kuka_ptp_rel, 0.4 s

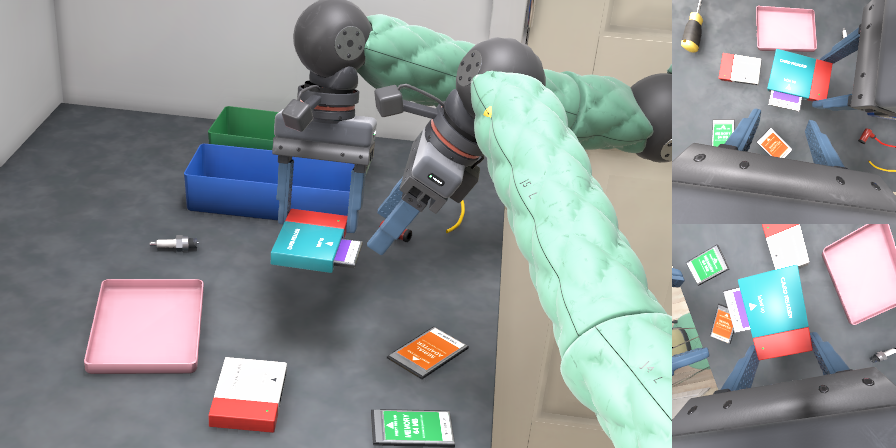R joints 32 4 -34 88 35 -104 126, 775 75 933, -3 26 -97, 100 9 0, 70. L joints 33 37 -55 121 21 -93 64, 684 126 970, 50 4 -87, 8 -100 0, 63. Torso joints 871. Camera 492 1126 1570, 21 -83 -51, -96 -26 4

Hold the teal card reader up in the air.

R: PTP_REL {A1 -0.03, A2 0.04, A3 0.04, A4 0.12, A5 0.01, A6 -0.05, A7 0.02}
R: GRIP(59.8)
L: PTP_REL {A1 0.09, A2 -0.17, A3 0.01, A4 -0.32, A5 -0.03, A6 0.10, A7 -0.14}
